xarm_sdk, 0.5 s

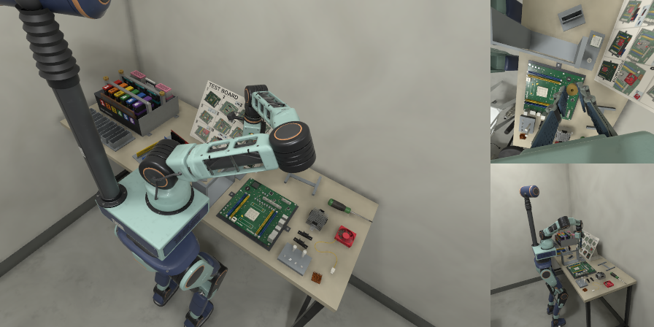R 391 -63 215, 0 -1 -100, 86 51 0, 24. Base. Camera -313 -425 1009, 61 31 -73, 56 -83 11
arm.set_servo_cartesian([391.2, -63.0, 214.6, -179.9, 0.4, 120.7])
arm.set_gripper_position(150)
base.move(0.0, 0.0, 0.0)

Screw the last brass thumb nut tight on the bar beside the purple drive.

arm.set_servo_cartesian([397.2, 82.3, 214.7, -180.2, -0.2, 154.5])
arm.set_gripper_position(101)
base.move(0.0, 0.3, 0.0)
